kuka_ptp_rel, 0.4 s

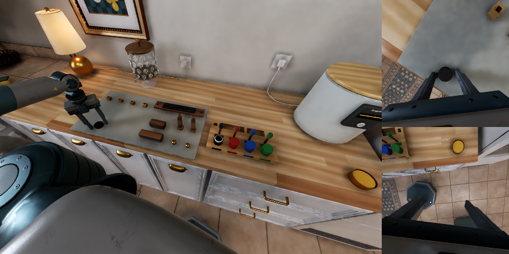R joints 158 78 -131 129 -64 103 -131, 370 -424 1227, 0 0 -100, 0 -100 0, 128. L joints 100 107 -113 101 -95 78 -126, 299 723 936, 0 0 -100, 86 -50 0, 64. Torso joints 784. Base. Head 30 50. Camera 119 39 1505, 56 32 -77, 50 -87 0

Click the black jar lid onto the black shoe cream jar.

L: PTP_REL {A1 -0.06, A2 -0.14, A3 -0.02, A4 -0.14, A5 0.11, A6 0.05, A7 -0.04}
L: GRIP(34.8)
